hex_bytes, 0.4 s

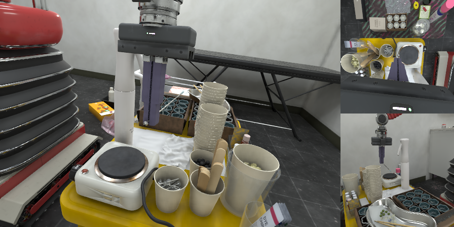R -19 161 325, 2 99 -12, -93 6 35, 2. Camera 345, 5 41 91, 99 -12 0

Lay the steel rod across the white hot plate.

B0DA1FAE6782805893FF5
